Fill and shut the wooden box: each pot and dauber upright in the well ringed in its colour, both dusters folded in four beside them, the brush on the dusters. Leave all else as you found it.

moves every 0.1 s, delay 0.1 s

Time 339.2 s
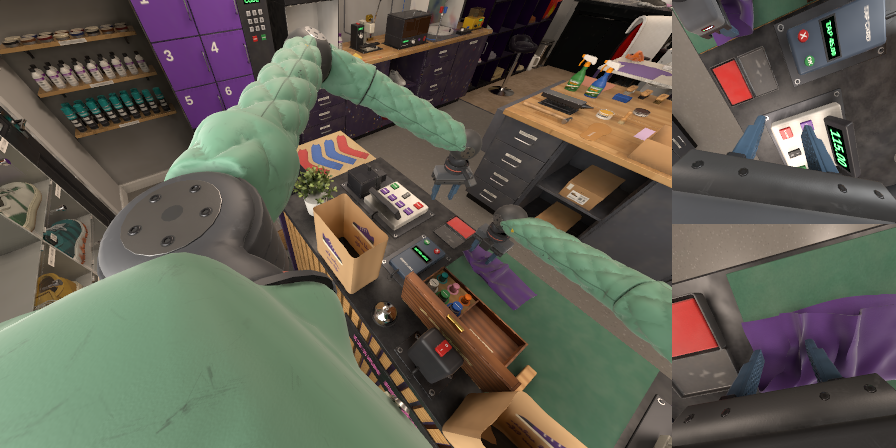C550 R633700377501600499555499417058e636596259 L593658413500600500400500500051e478547416 E555550

R496503502
R496503502500500500494
R496502502
R497502501
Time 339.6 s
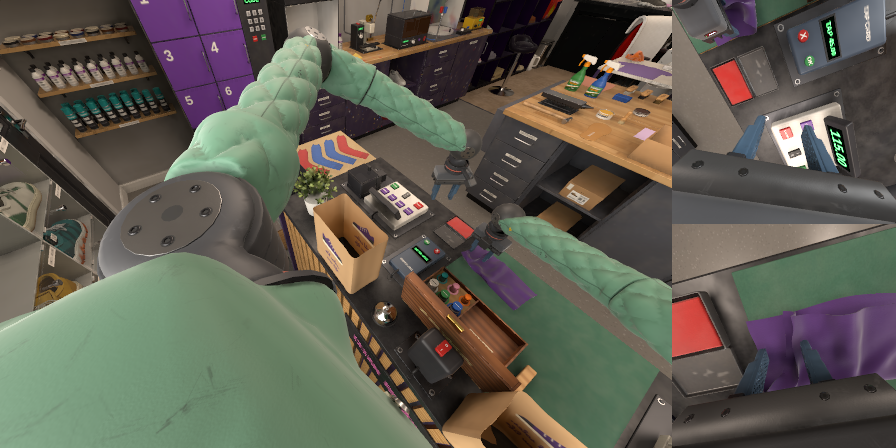C550 R632700379501600499555499417045e635596260 L593658413500600500400500500051e478547416 E555550

hold
R498503499
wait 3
R499503498
R499503497499500499500
R500503496499500499497
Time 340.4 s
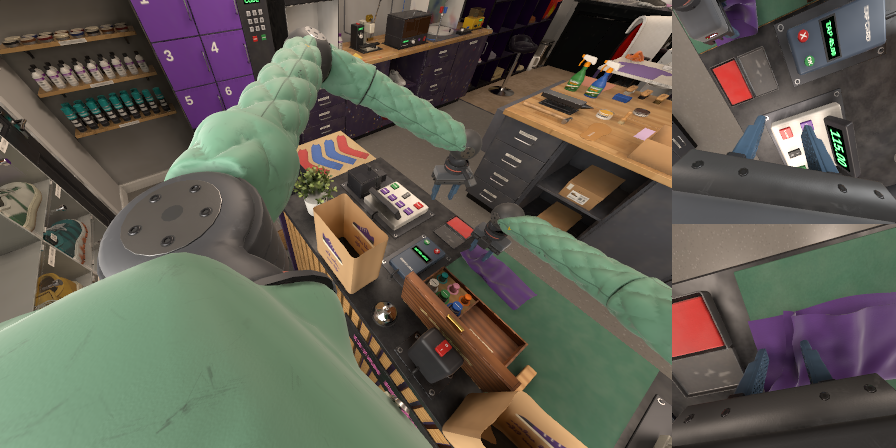C550 R632700379501600499555499417045e634596261 L593658413500600500400500500051e478547416 E555550

R500503496499500499500
R501503495499500499490
R502503493
R503503492498500499496
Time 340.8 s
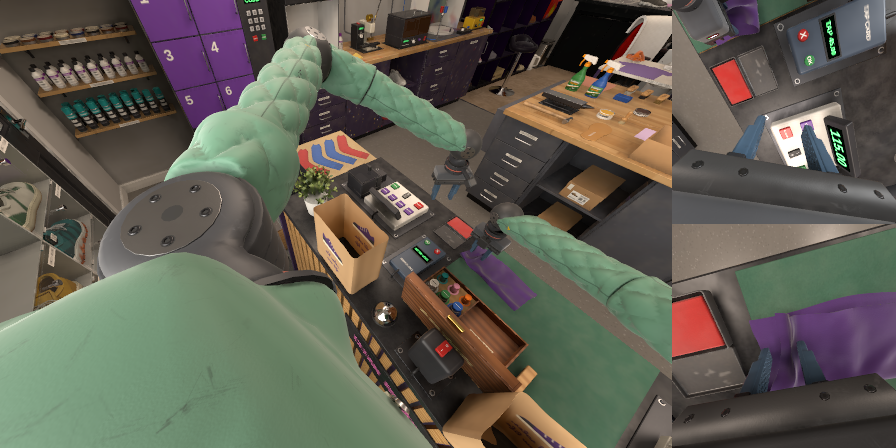C550 R632700378502600499555498417036e635596260 L593658413500600500400500500051e479546415 E555550

R504503491
R504503491498500499494
R504503491
R503504493
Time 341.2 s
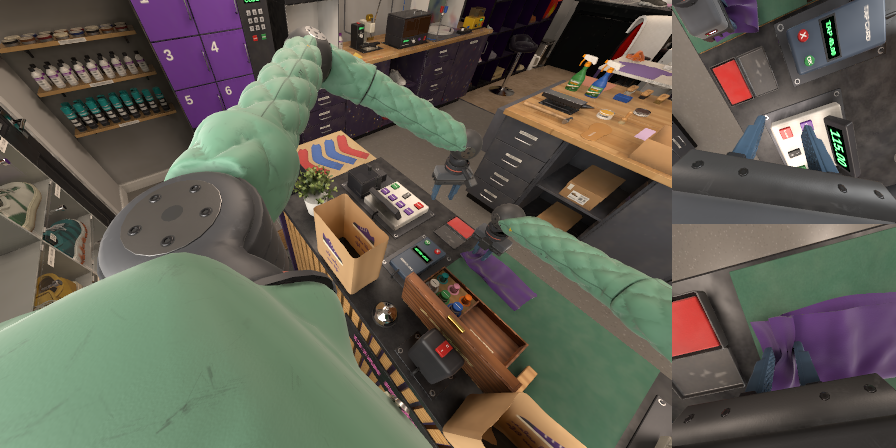C550 R633700377502600498555497417028e636596259 L593658413500600500400500500051e479546415 E555550

R503503493
hold
R503504495
R502504495
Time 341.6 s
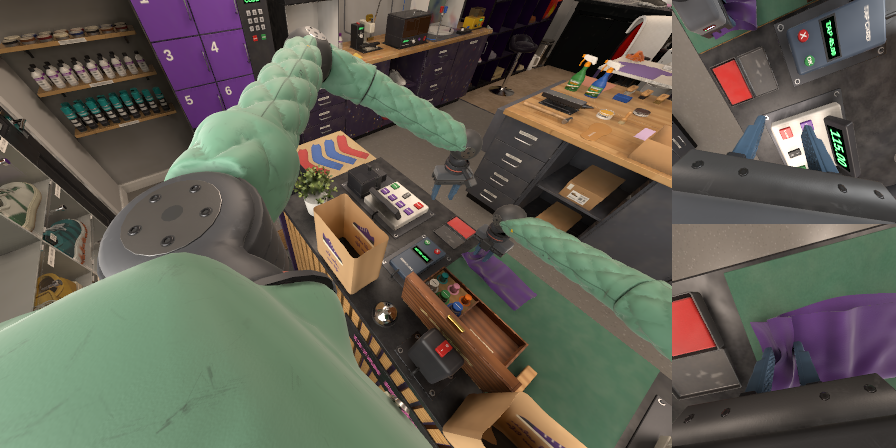C550 R634700376502600498555497417028e636596259 L593658413500600500400500500051e479547415 E555550

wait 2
R502504495498501499494
hold
R502503495498500498490
hold
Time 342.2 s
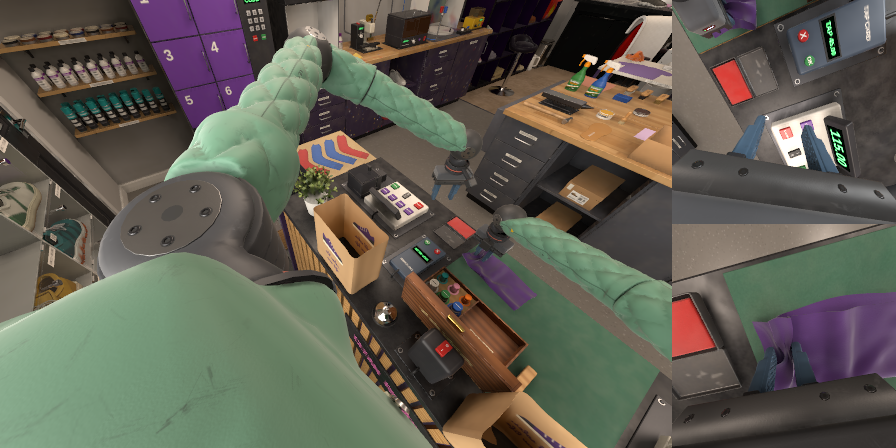C550 R634700376502600497555497416019e636596259 L593658413500600500400500500051e479547415 E555550

R503503494498500498493
R503503493
R503503493497500498496
R503503493
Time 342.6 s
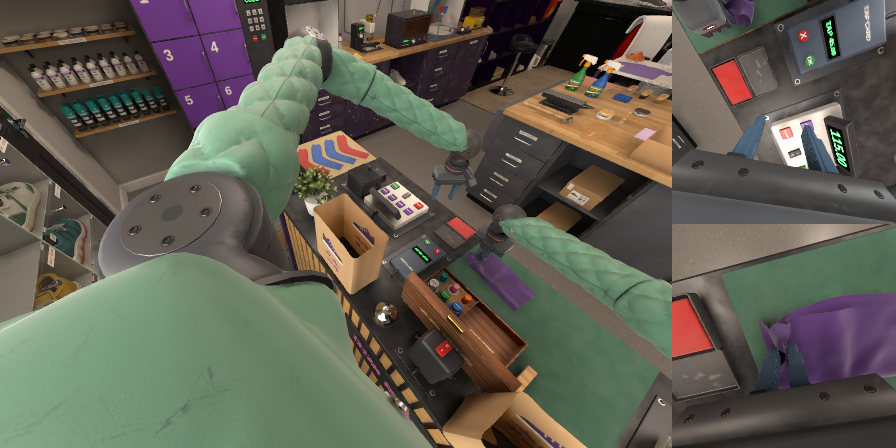C550 R634700375504600496555494417008e636595259 L593658413500600500400500500051e479546415 E555550

R503503493498500499495
R504503493498500498500
R503503493498500498500
R503503493
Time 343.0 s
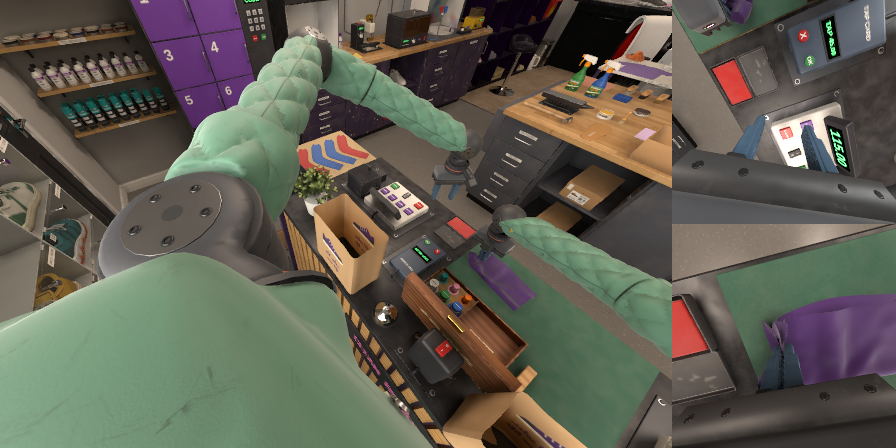C550 R635700374505600494555493417003e636595259 L593658413500600500400500500051e479546415 E555550

R503503494498500499500
hold
hold
hold
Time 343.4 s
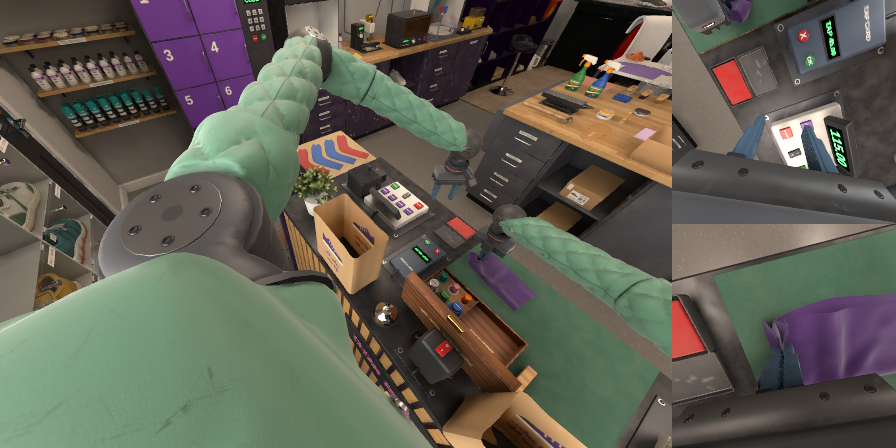C550 R635700374505600494555492417003e636595259 L593658413500600500400500500051e479546415 E555550

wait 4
R502494495500500500500
R504488492501500501500
R505480491504500503500
R505474490505500503500
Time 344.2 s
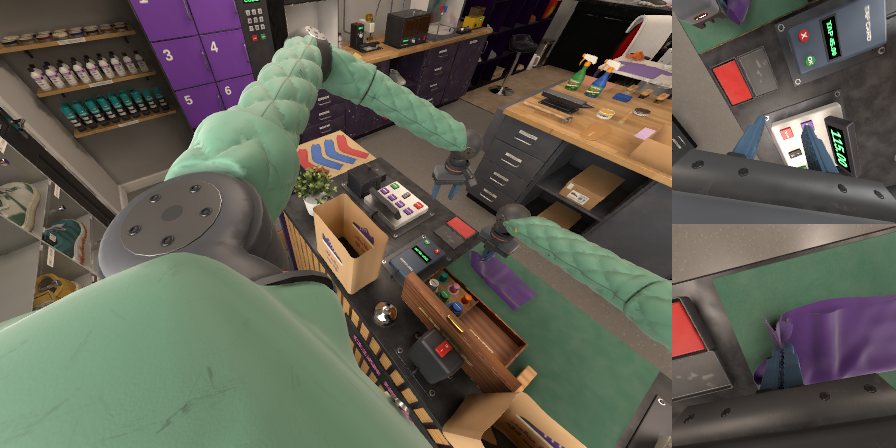C550 R636696371503600496555495417003e640592254 L593658413500600500400500500051e478546415 E555550

R504471490503500502500
R504470489
R505472487
R506472487
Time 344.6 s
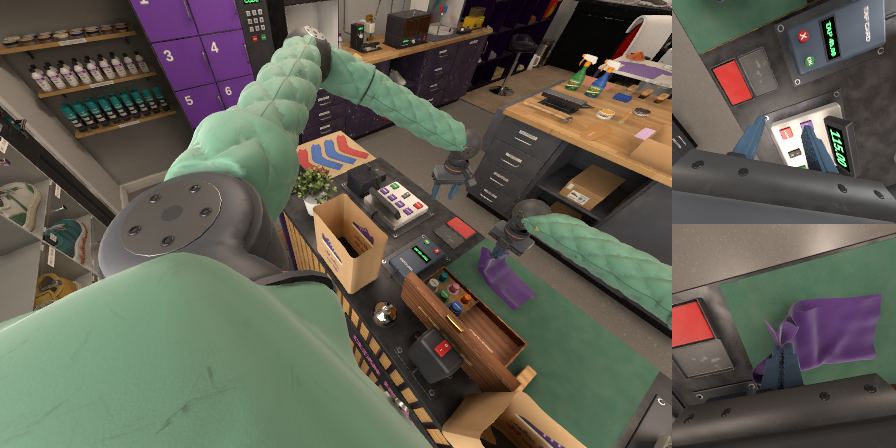C550 R638684367502600499555498417003e647586248 L593658413500600500400500500051e478546416 E555550

R507472486
R506473486
R506472485
R505472485
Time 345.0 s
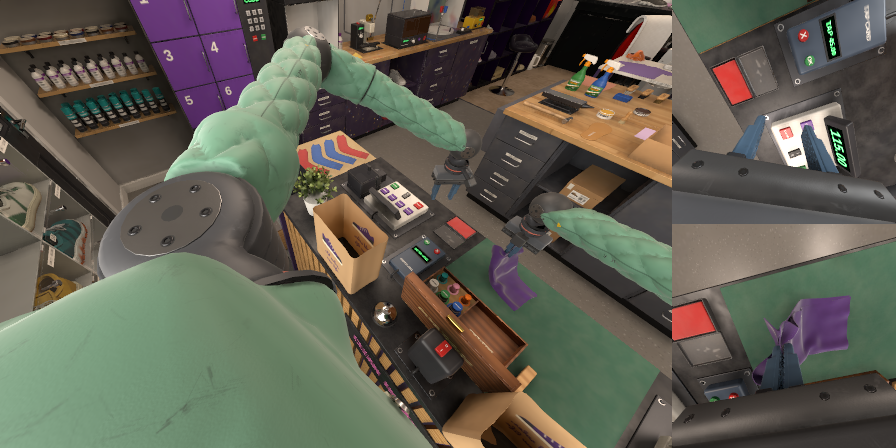C550 R641672362501600499555498416003e653579240 L593658413500600500400500500051e478546416 E555550

R504473485
R502473486
R501473487
R500473488
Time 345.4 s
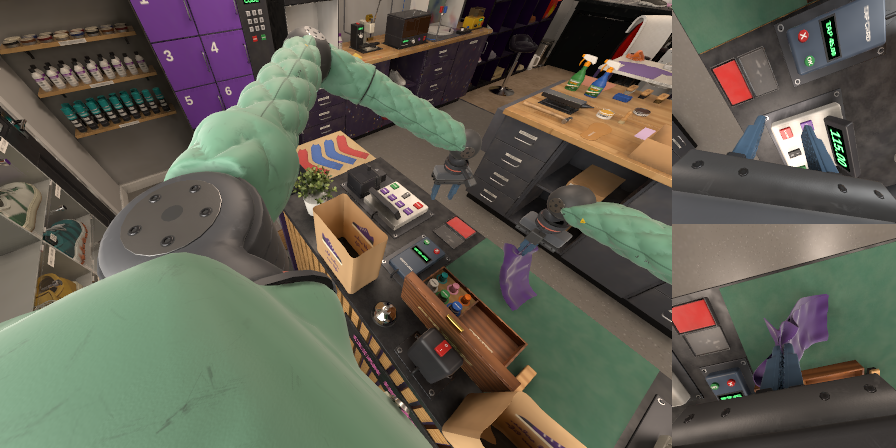C550 R643661356501600499555498417003e657573234 L593658413500600500400500500051e478546416 E555550

R497471486
R494470484
R493470482
R490470481e504487494
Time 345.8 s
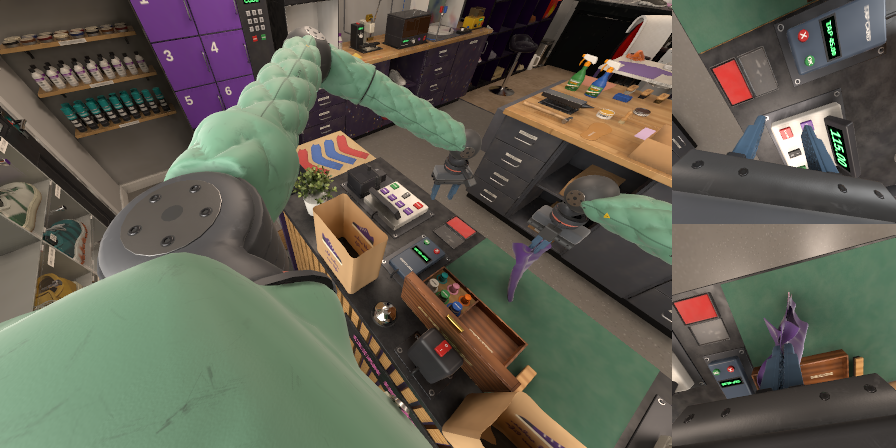C550 R641648350502600499555498417003e661566227 L593658413500600500400500500051e477546416 E555550

R488474481e504487493
R487477483e503491494
R486484483
R486488484
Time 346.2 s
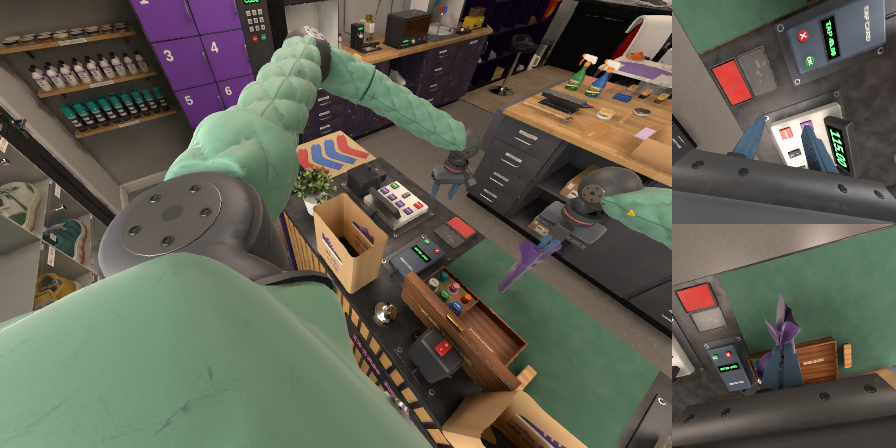C550 R635638343502600499555498416003e663560222 L593657413500600500400500500051e477546416 E555550

R484493484
R483495483
R482496483
R480496482
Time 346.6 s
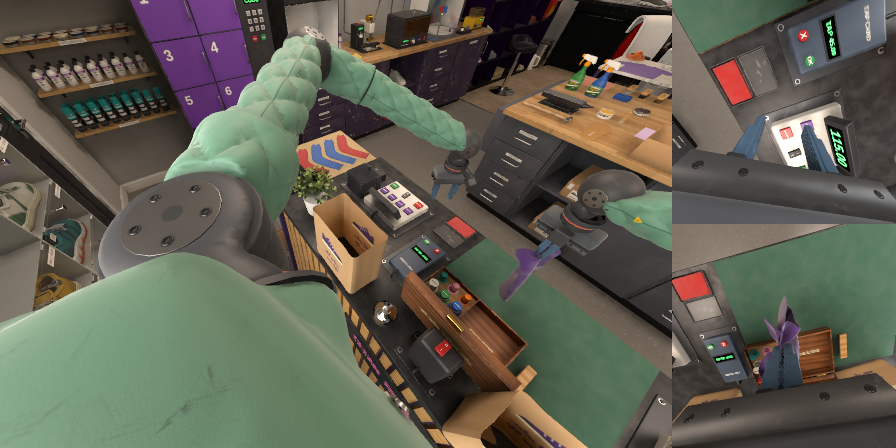C550 R628636336501600499555498416003e665559217 L593658413500600500400500500051e477546416 E555550

R479496482
R478497481
R477497480
R475497479
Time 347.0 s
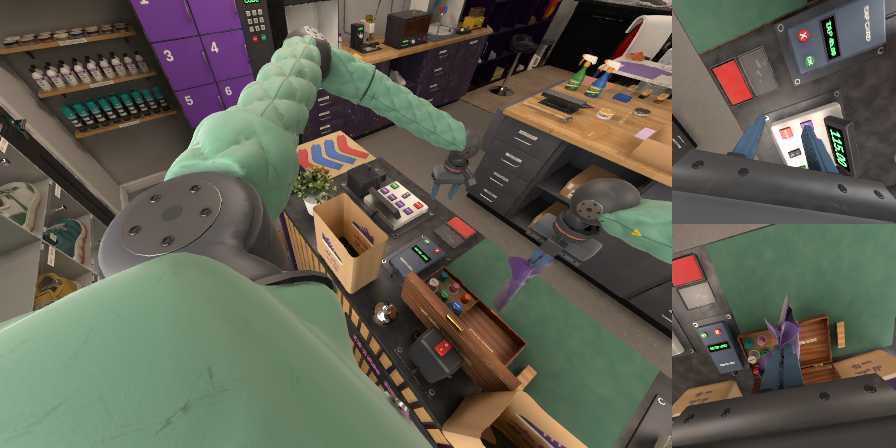C550 R619635329502600499555498416003e666559214 L593658413500600500400500500051e478546416 E555550

R474498480e500502499
R473498479e500502499
R473498479e500504499
R473499478e500505499
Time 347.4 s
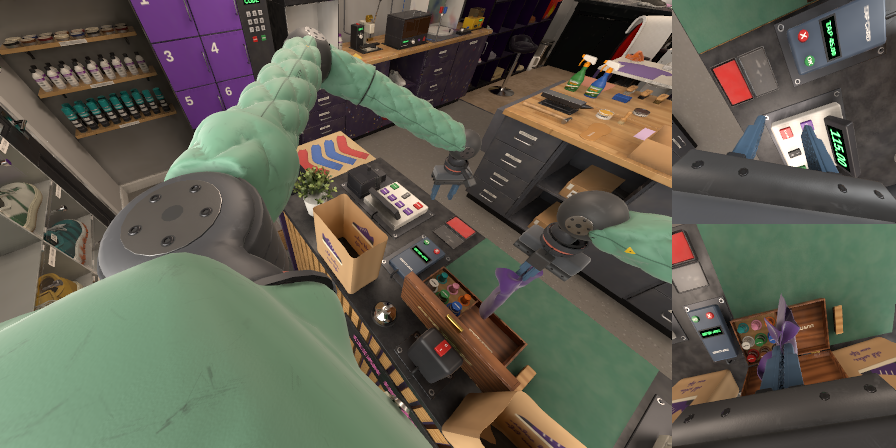C550 R607636320501600499555498417003e666559212 L593658413500600500400500500051e478547416 E555550

R478498482e500503500
R485498488
R491499493
hold
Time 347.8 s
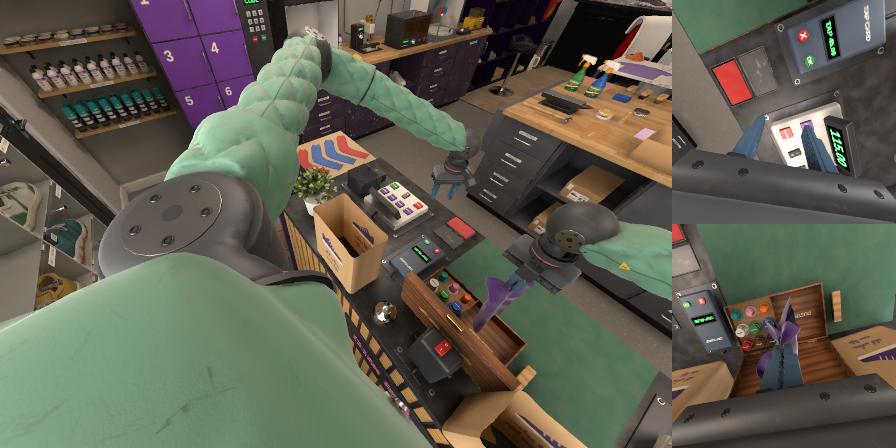C550 R600635315501600499555498416003e667559211 L593658414500600500400500500051e478547416 E555550

hold
hold
hold
hold
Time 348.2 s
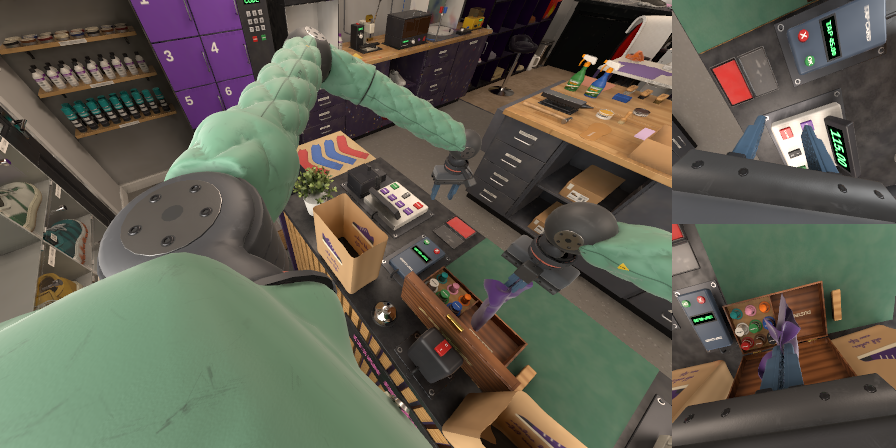C550 R600635315501600499555498417003e666559211 L593658413500600500400500500051e478547416 E555550

hold
hold
hold
hold
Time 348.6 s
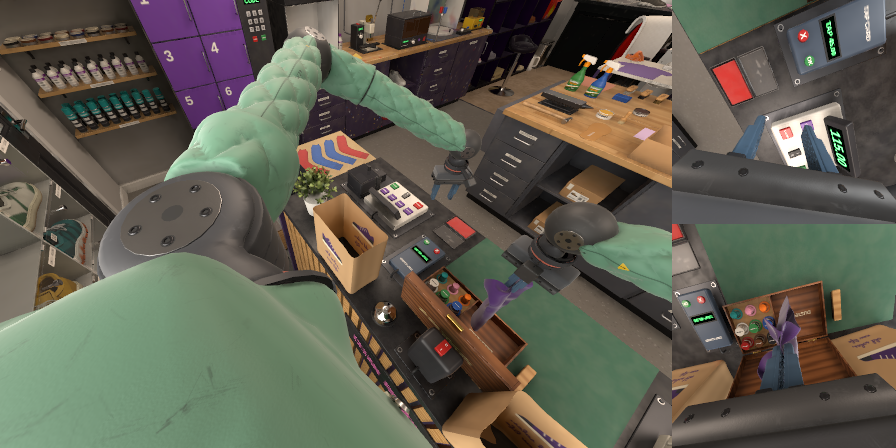C550 R600635315501600499555498417003e666559211 L593658414500600500400500500051e478547416 E555550

hold
hold
hold
hold
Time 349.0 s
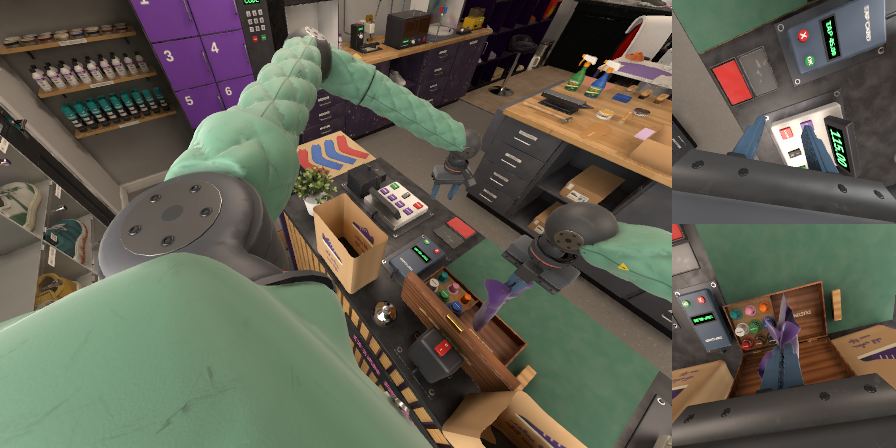C550 R600635315501600499555498417003e666559211 L593658413500600500400500500051e478547416 E555550

hold
hold
hold
hold
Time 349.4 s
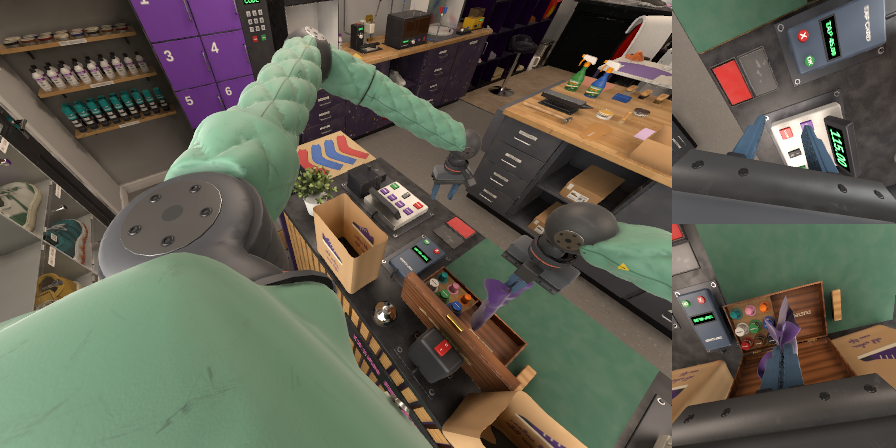C550 R600635315501600499555498417003e666559211 L593658413500600500400500500051e478547416 E555550

hold
R497501500
R494504502
R493507503501500501500
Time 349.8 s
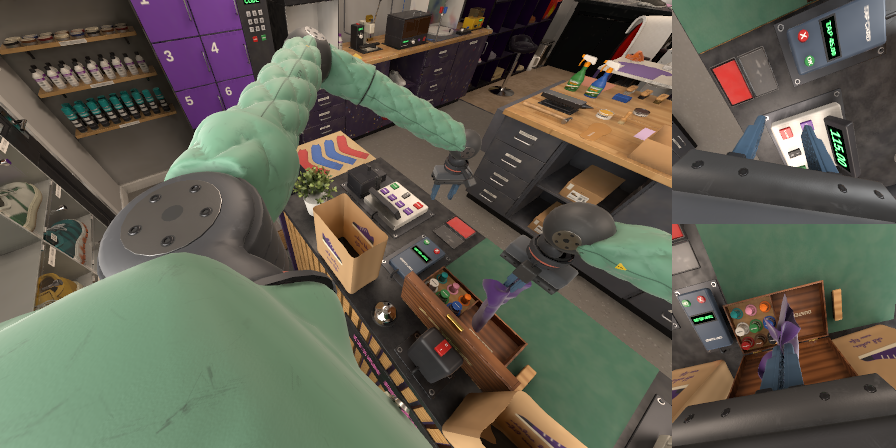C550 R599636316501600498555498417003e666560213 L593658414500600500400500500051e478547416 E555550

R493508504
R494509503
R495510502501500500500
R497511500
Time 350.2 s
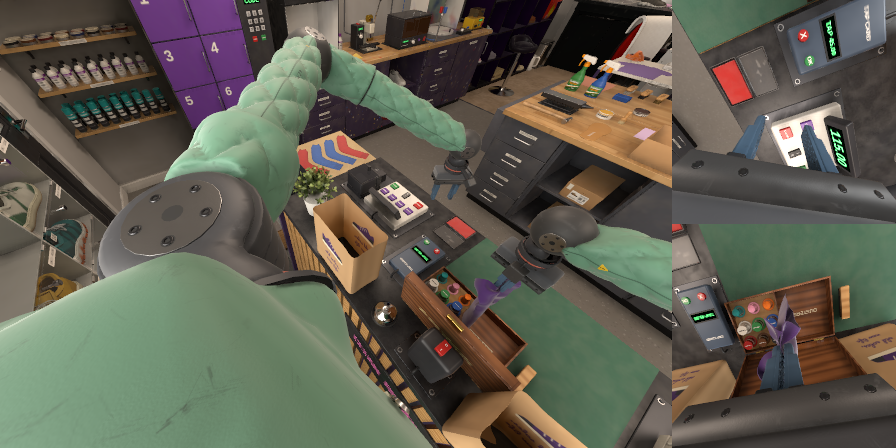C550 R597641318500600499555499416003e665564215 L593658413500600500400500500051e478547416 E555550

R498512499501500501500
R499512499
R499512499
R500511498
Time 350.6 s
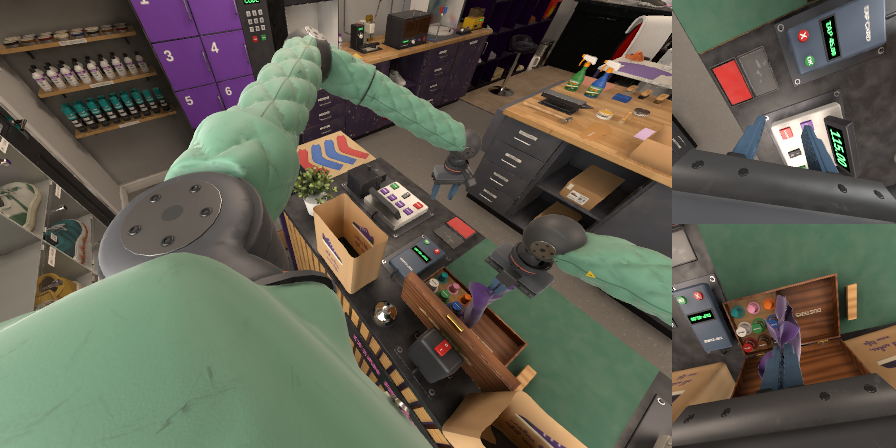C550 R596647318499600500555500416003e665568215 L593658413500600500400500500051e478547416 E555550

R501511496
R503509493
R505508490
R506508489e501502494
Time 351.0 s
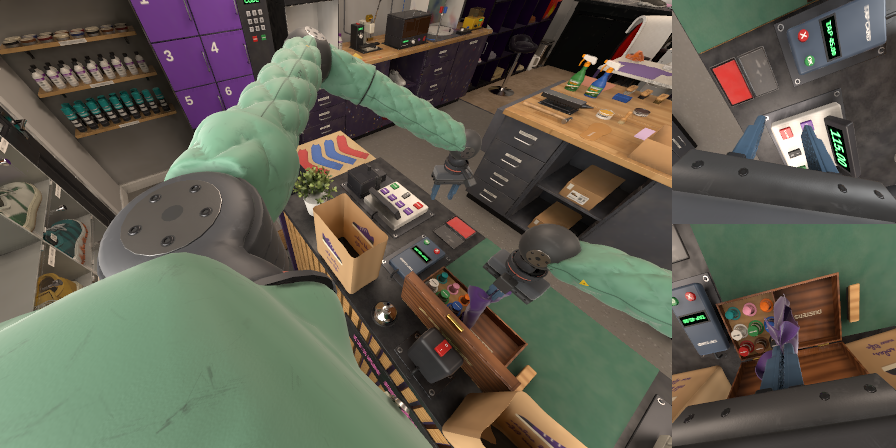C550 R598652316500600500555500416003e665570212 L593658413500600500400500500051e478547416 E555550

R506508489e501502494
R505508489
R504508490
R504508491
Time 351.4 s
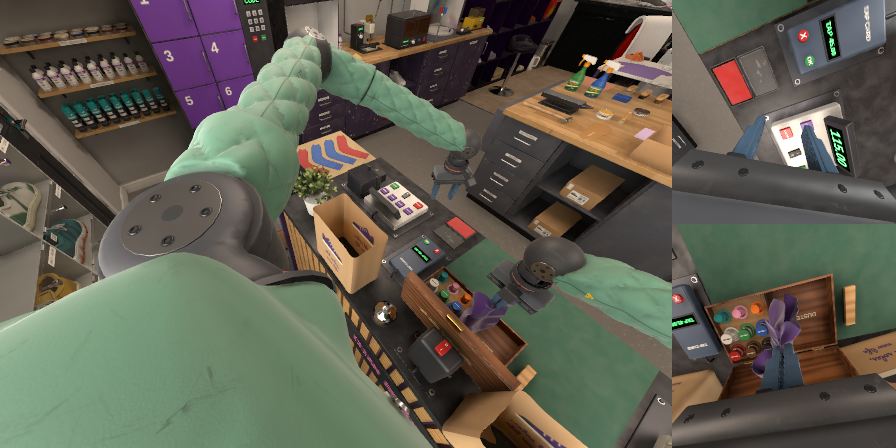C550 R600656312499600500555500416003e666571208 L593658414500600500400500500051e478547416 E555550

R505508491
R505508490
R505508490
R504506492
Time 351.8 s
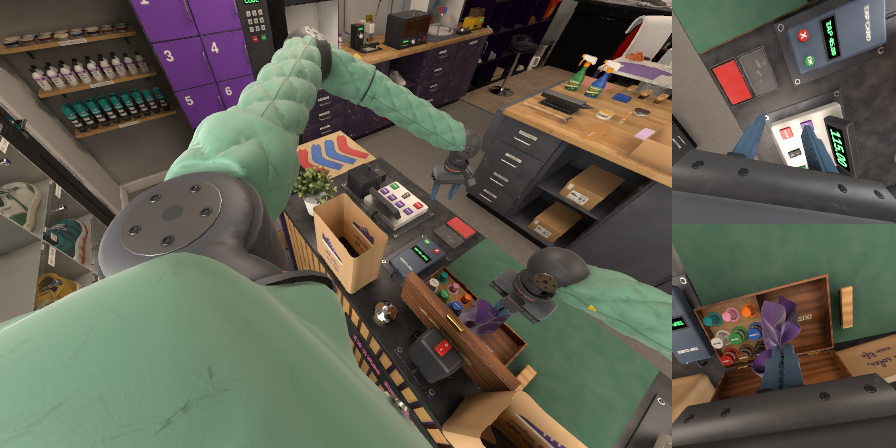C550 R602660309499600500555500416003e666573204 L593658414500600500400500500051e478547416 E555550

R503503495
R501501497
hold
hold
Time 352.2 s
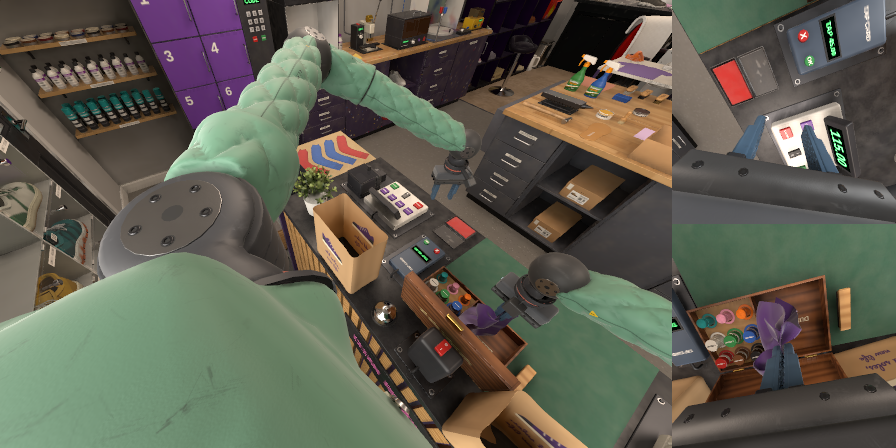C550 R603661308500600500555500416003e666574203 L593658414500600500400500500051e478547416 E555550

hold
hold
hold
hold
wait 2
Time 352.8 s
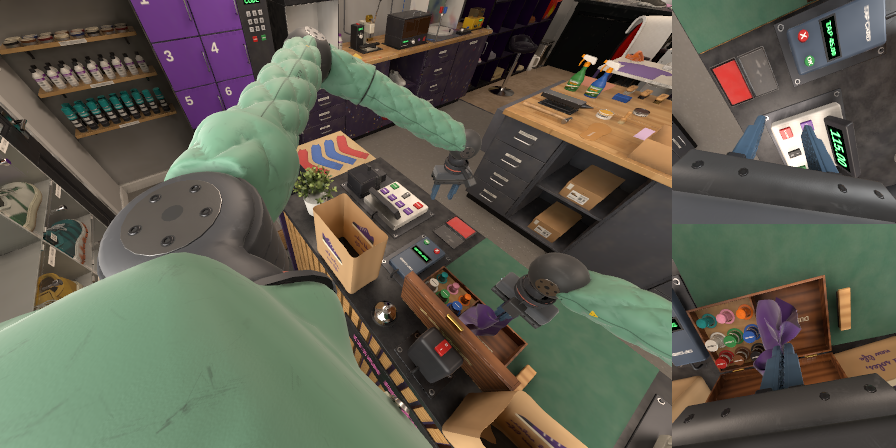C550 R603661308499600500555500416003e666574203 L593658414500600500400500500051e478547416 E555550

hold
R499493499
R498487501
R497481503
R496478504
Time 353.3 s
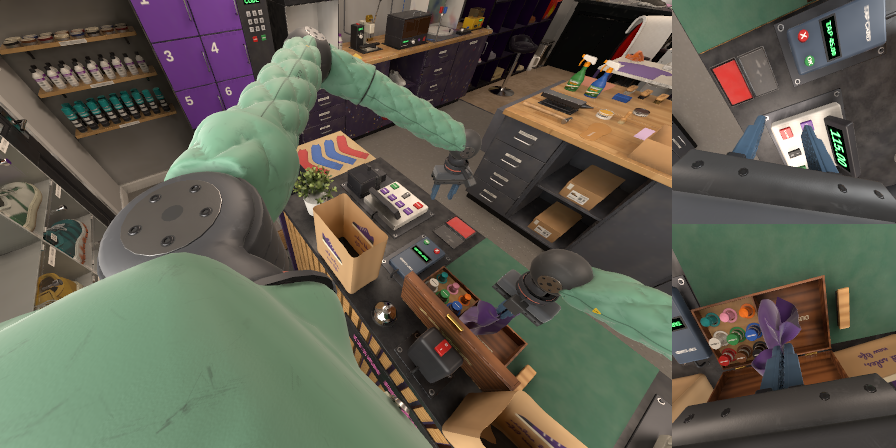C550 R602657309500600500555500416003e666572204 L593658414500600500400500500051e478547416 E555550

R495477505500500499500
R494479506e499489514
R494480506
R494479507
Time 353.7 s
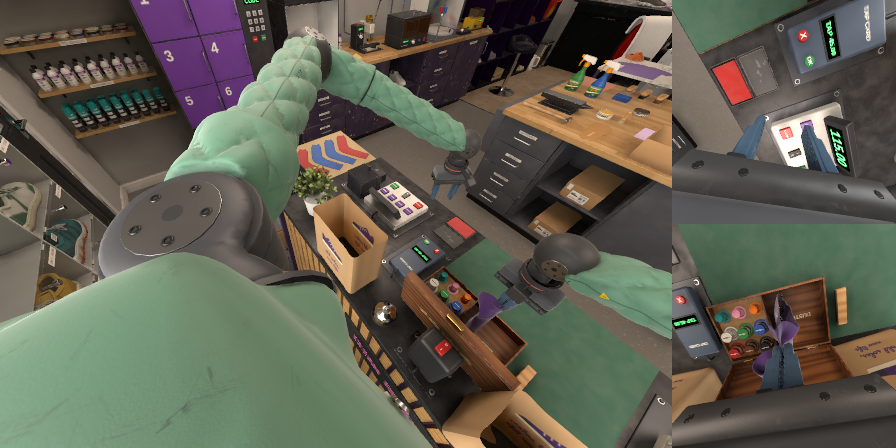C550 R600648312501600500555500416003e667566208 L593658414500600500400500500051e478547416 E555550

R493480508
R493479509
R492479510
R491479512
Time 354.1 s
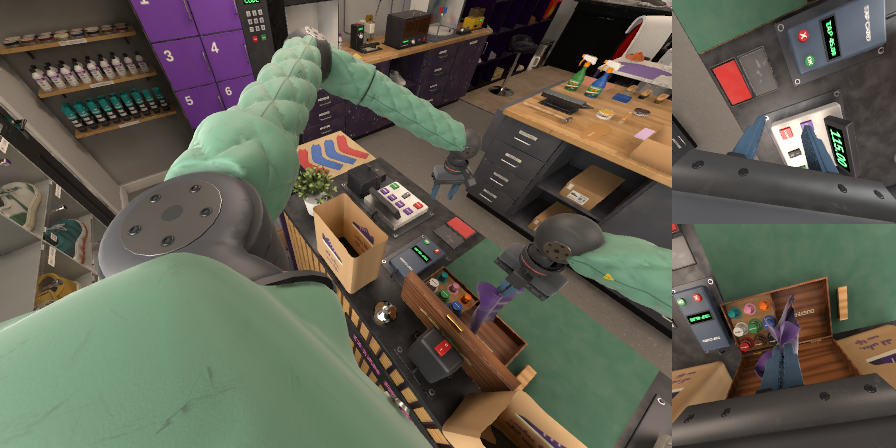C550 R597639316501600500555500416003e666562213 L593658414500600500400500500051e478547416 E555550

R490482513
R490485513
R490489513
R490494513e494500520
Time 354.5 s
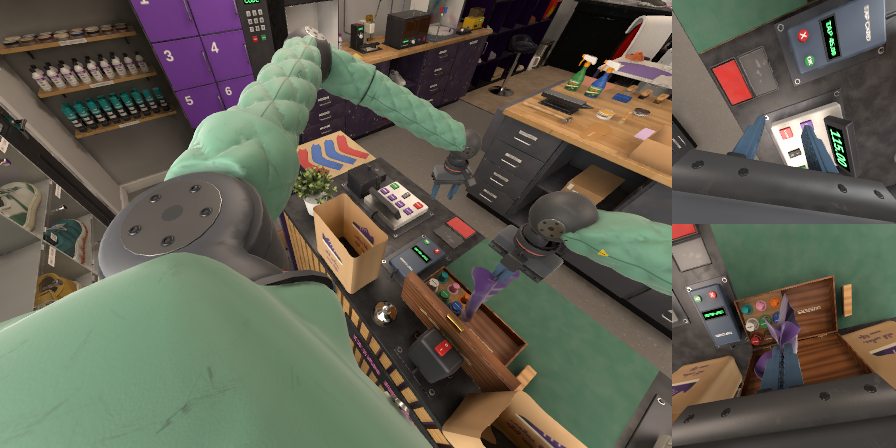C550 R593633323500600500555500416003e664560220 L593658413500600500400500500051e478547416 E555550

R491499510e494501518
R494503507
R498505501
R501506495
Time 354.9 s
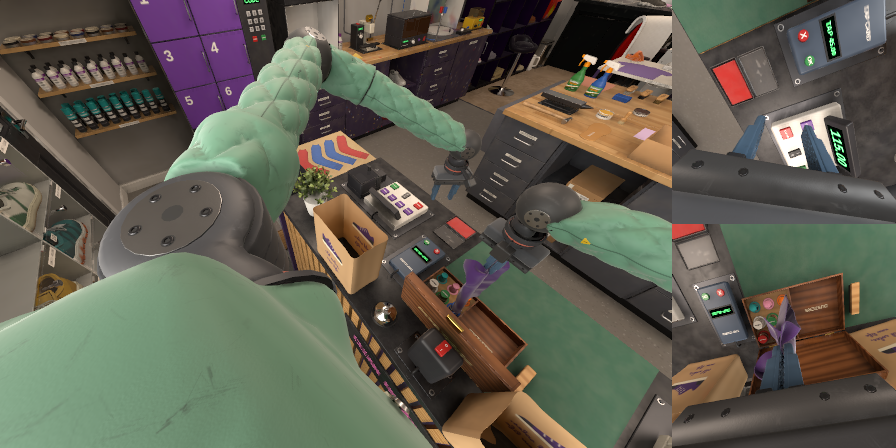C550 R591635326500600500555500416003e663560224 L593658413500600500400500500051e478547416 E555550

R503507492
R505509491
R505509490
R505508489
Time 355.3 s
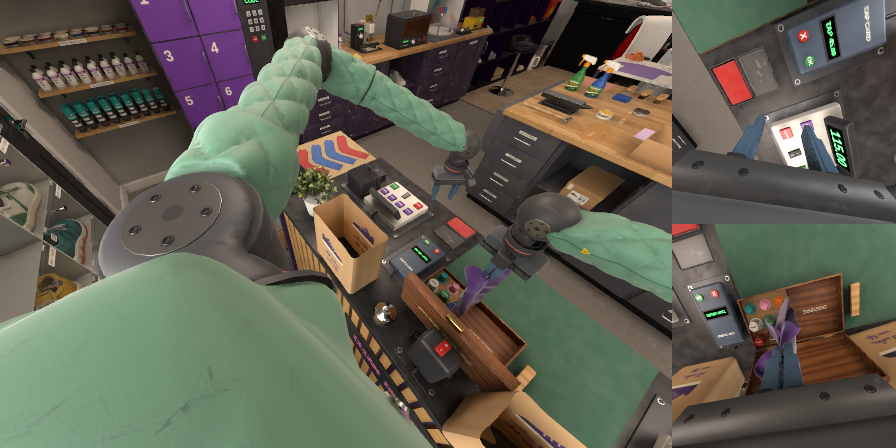C550 R593639323500600500555500416003e664563221 L593658413500600500400500500051e478547416 E555550

R506508489
R506507488
R506506488
R506506488
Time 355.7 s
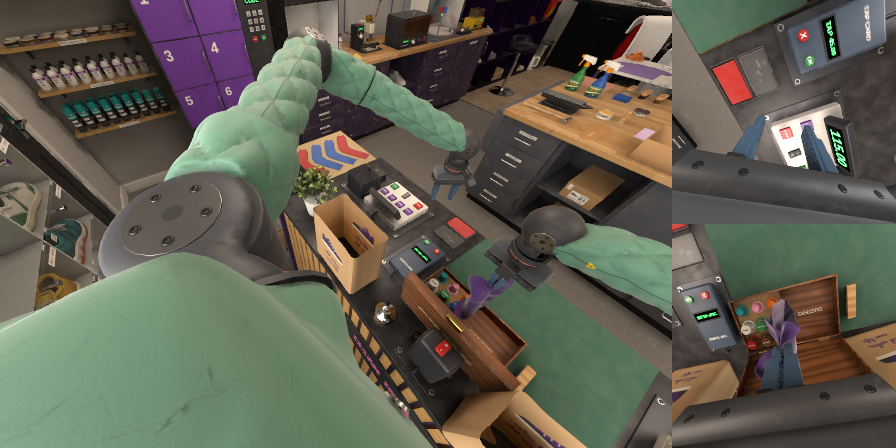C550 R596642319500600500555500416003e665565216 L593658413500600500400500500051e478547416 E555550

R507507488
R506507489
R506508489
R506508489
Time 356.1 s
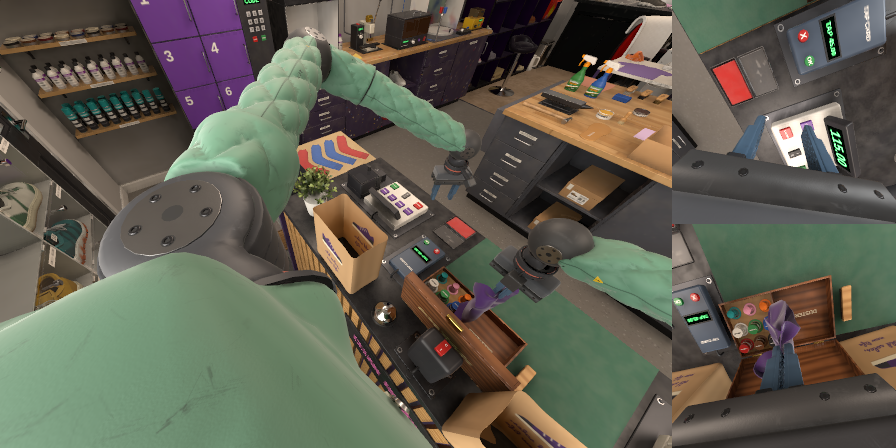C550 R599646315500600500555500416003e666566211 L593658413500600500400500500051e478547416 E555550

R506508489
R505509489e501504493
R505509489
R505508490
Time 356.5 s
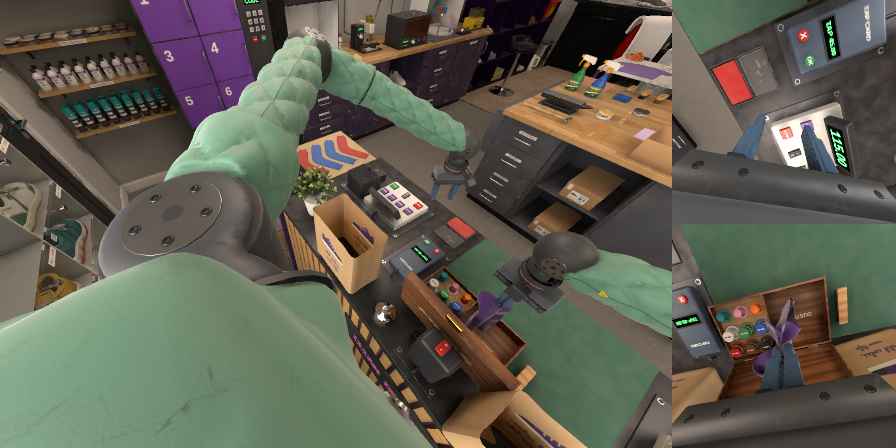C550 R601650311500600500555500416003e667567206 L593658414500600500400500500051e478547416 E555550

R505508490
R505509490
R506509490
R505508490
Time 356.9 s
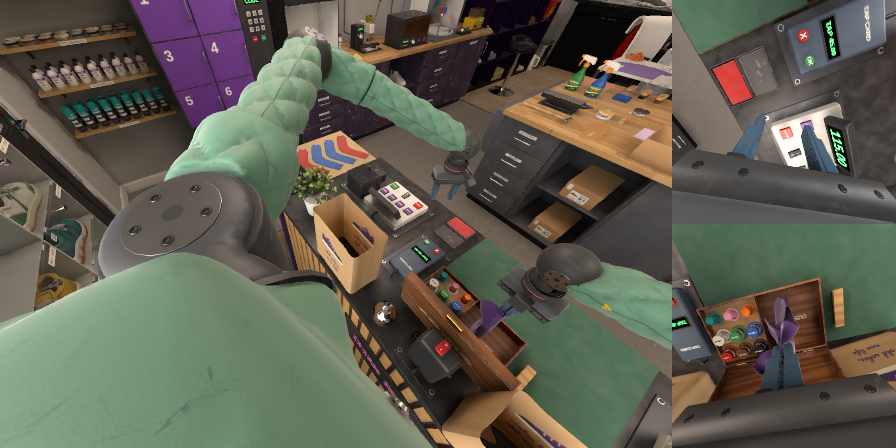C550 R604655307500600500555500416003e667570202 L593658414500600500400500500051e478547416 E555550

R504506492
R502504494
R501502496
hold
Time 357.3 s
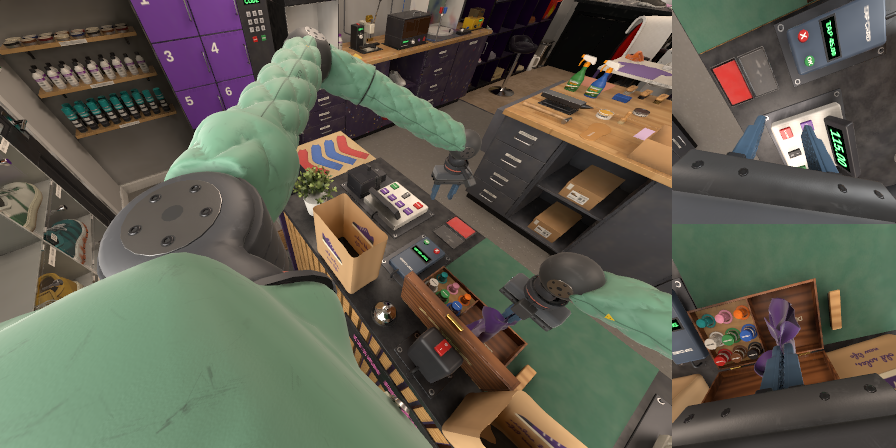C550 R605657305500600500555500416003e667571199 L593658414500600500400500500051e478547416 E555550

hold
hold
hold
R499492500
R497485502
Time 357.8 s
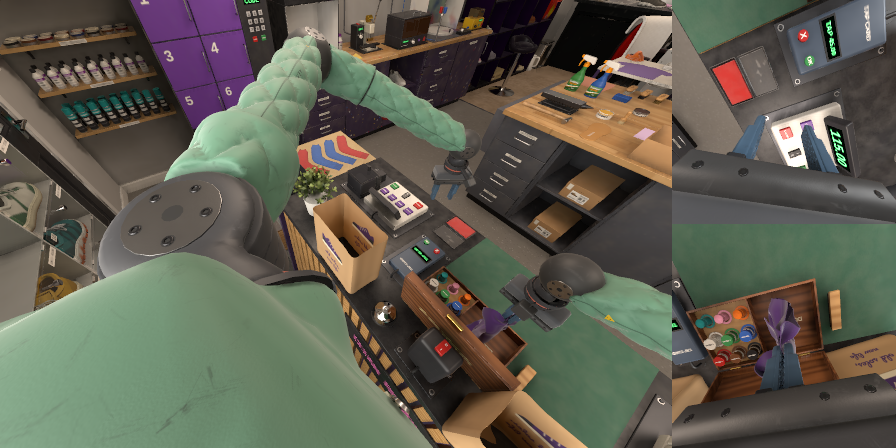C550 R605656305500600500555500416003e667570199 L593658414500600500400500500051e478547416 E555550

R496480504
R494477506e500490511
R493476508e500488513
R493477509500499501500e499489514
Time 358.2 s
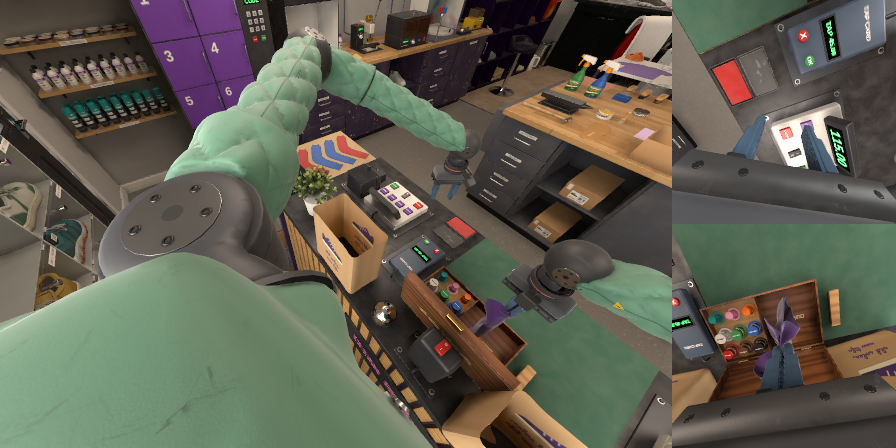C550 R603647308500600500555500416003e667565203 L593658414500600500400500500051e478547416 E555550

R492478510e498493515
R491479512e498495516
R490480514e497494520
R489481514
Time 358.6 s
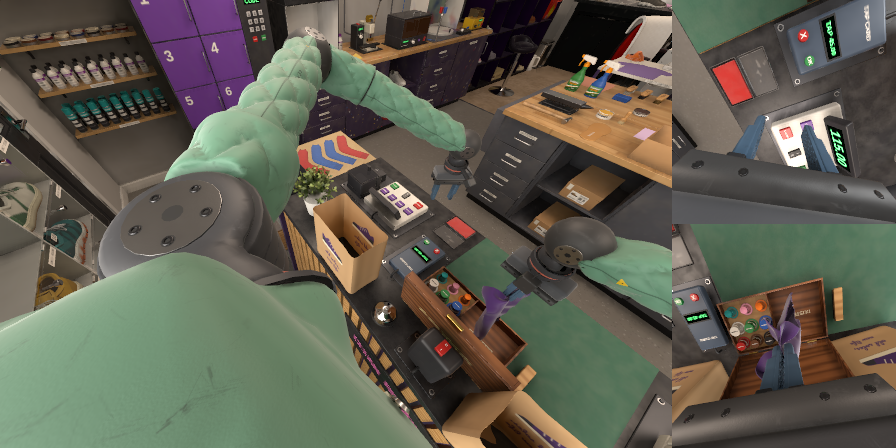C550 R599638314500600500556500417003e667561209 L593658414500600500400500500051e478547416 E555550

R488482516
R487485516
R487490516
R487494517
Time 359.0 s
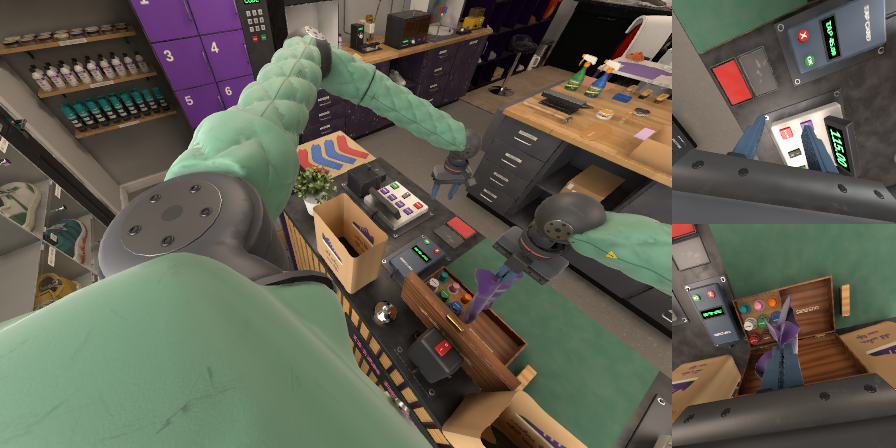C550 R594632322500600500556500417003e665559219 L593658413500600500400500500051e478547416 E555550

R487496518
R486496518
R486497519
R485498520
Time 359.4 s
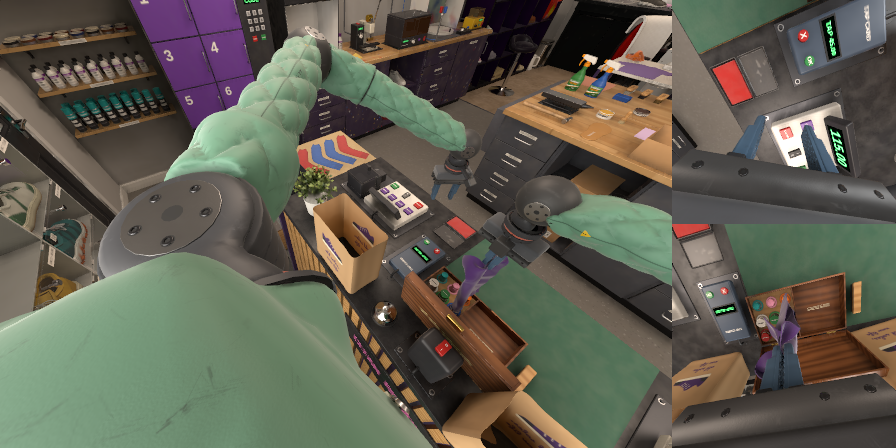C550 R588631330500600500556500417003e661559229 L593658413500600500400500500051e478547416 E555550

R485499520
R486499518e489503525
R490501514e491501520
R493503508e493505514
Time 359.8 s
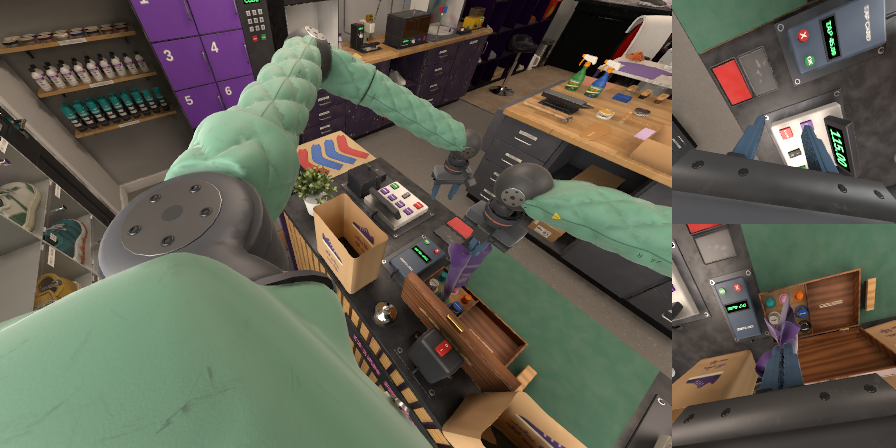C550 R583632339500600500556500417003e657559238 L593658413500600500400500500051e478547416 E555550

R498505500
R502505494
R506507490
R507508488
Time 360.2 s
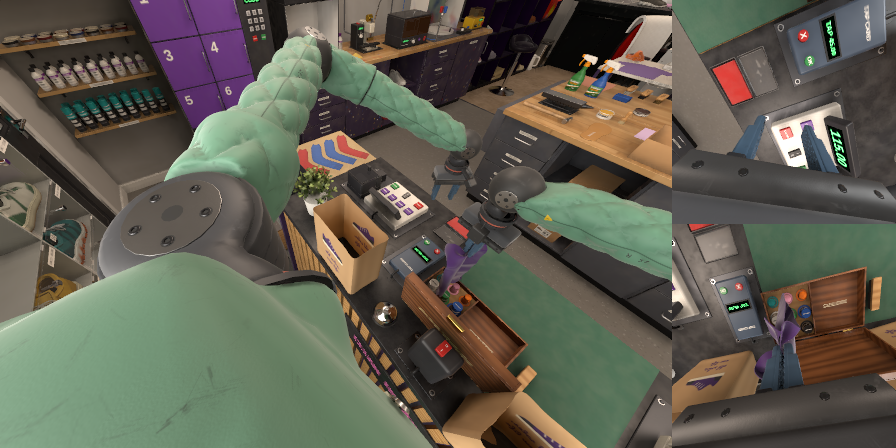C550 R583635338500600500556500417003e658561237 L593658413500600500400500500051e478547416 E555550

R507508487
R506507488
R503503492
R501500496
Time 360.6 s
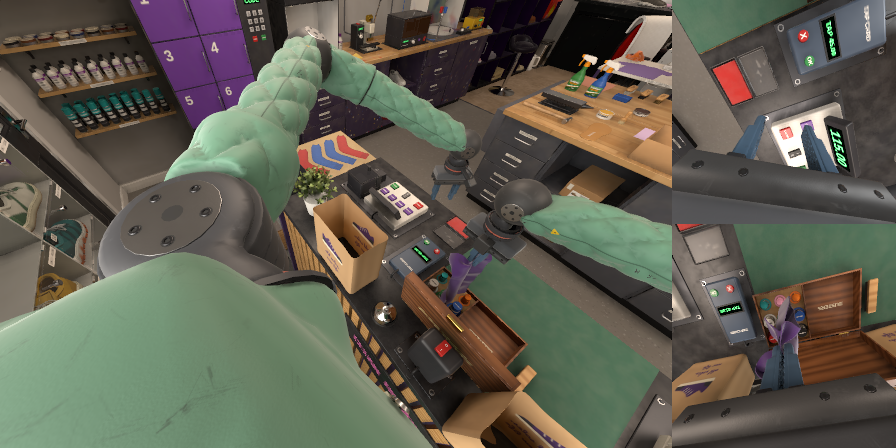C550 R586638334500600500556500417003e659563233 L593658413500600500400500500051e478547416 E555550

hold
hold
hold
hold
hold
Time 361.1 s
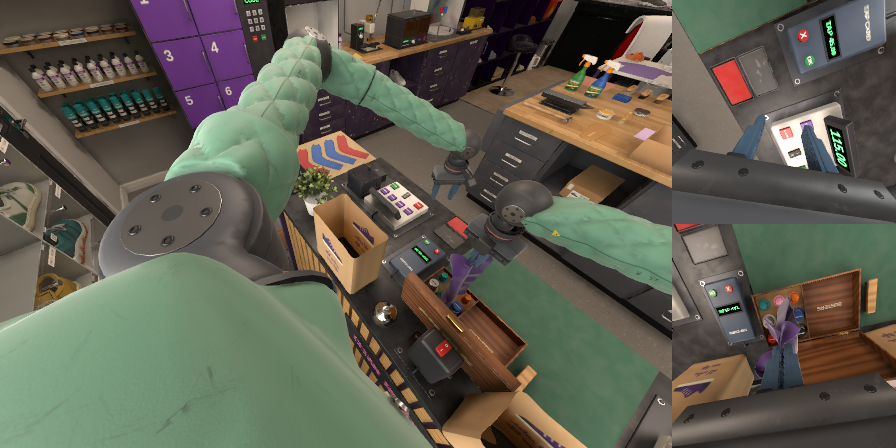C550 R586639334500600500556500417003e660563232 L593658413500600500400500500051e478547416 E555550

hold
R502502493
R506506488
R508508486
R507508487
